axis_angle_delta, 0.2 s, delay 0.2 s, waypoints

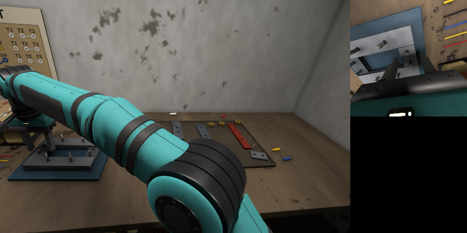R 483 872 53, 1 0 -100, -17 99 0, 56. Camera 53 405 465, 87 6 -48, 11 -99 7

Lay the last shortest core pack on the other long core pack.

position: 1.3 -6.5 5.2; rotation: -0.01 0.01 1.00 6.8
